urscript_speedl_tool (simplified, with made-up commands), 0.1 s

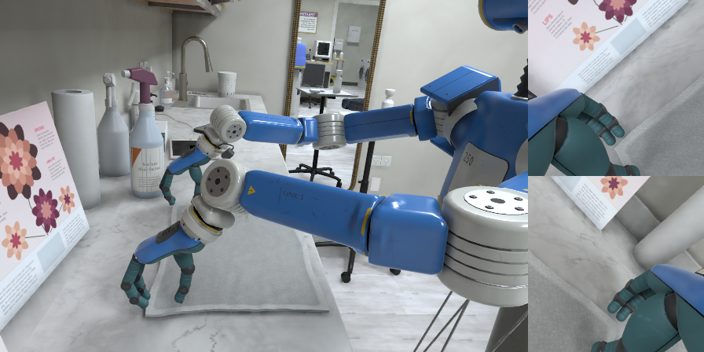R -173 405 906, 0 100 1, -99 0 -10, 39, tips 15 20 124, 21 74 125, 4 73 125. L -133 404 525, 0 100 0, 99 0 11, 38, tips 15 -20 124, 21 -73 125, 4 -73 125. Base. Camera 1349, 3 34 94, 100 -8 0

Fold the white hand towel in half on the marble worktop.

right: speedl(in_tool([0.002, 0.000, 0.036, 0.00, 0.00, 0.00]), a=5)
right: rq_move(152)
right: set_thumb([0.000, 0.000, 0.000])
right: set_index([0.000, 0.000, 0.000])
right: set_middle([0.000, 0.000, 0.000])
left: speedl(in_tool([-0.003, 0.002, 0.028, 0.02, -0.05, 0.00]), a=5)
left: rq_move(154)
left: set_thumb([0.000, 0.000, 0.000])
left: set_index([0.000, 0.000, 0.000])
left: set_middle([0.000, 0.000, 0.000])
set_base([0.000, 0.000, 0.00])
